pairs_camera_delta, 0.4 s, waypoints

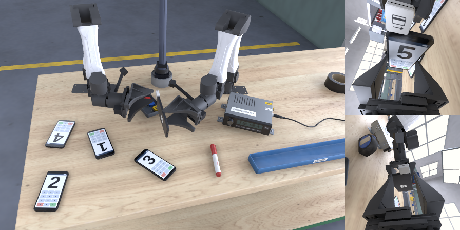R -81 -70 1011, 99 13 0, 8 -58 -81, 50. L -26 3 981, -72 52 -45, -7 59 81, 67. Camera 765, 6 -75 -66

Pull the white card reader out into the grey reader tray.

R: position x=+18 y=+0 z=-3 rotation rx=-0.9 ry=+0.1 rz=-0.3 | L: position x=+0 y=+0 z=+0 rotation rx=+0.1 ry=+0.1 rz=-0.1 grip=-10
